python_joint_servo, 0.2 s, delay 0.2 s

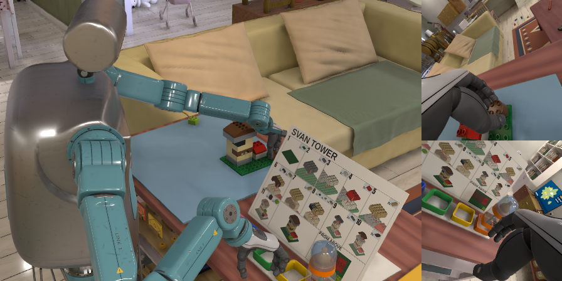R joints -2 60 -1 138 37 -78 42, 385 -321 947, 0 0 -100, 100 0 0, 57, tips 15 10 124, 21 83 125, 4 83 125. L joints 65 21 -62 47 20 -71 82, 661 316 847, 3 0 -100, -64 -77 -2, 25, tips 16 -27 124, 21 -67 125, 5 -66 125. Torso joints 337. Base. Camera 22 -1228 1852, 23 84 -50, 97 -26 1
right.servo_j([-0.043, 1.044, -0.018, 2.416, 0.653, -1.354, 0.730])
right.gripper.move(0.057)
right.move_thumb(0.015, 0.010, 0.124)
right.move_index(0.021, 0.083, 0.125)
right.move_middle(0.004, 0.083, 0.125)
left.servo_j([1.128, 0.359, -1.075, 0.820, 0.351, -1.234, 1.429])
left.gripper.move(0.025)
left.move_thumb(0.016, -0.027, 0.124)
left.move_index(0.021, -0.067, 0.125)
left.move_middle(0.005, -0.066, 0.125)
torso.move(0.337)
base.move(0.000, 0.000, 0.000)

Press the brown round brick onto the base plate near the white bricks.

left.servo_j([1.118, 0.354, -1.075, 0.799, 0.344, -1.203, 1.430])
left.gripper.move(0.010)
left.move_thumb(0.017, -0.043, 0.120)
left.move_index(0.020, -0.054, 0.122)
left.move_middle(0.005, -0.062, 0.123)
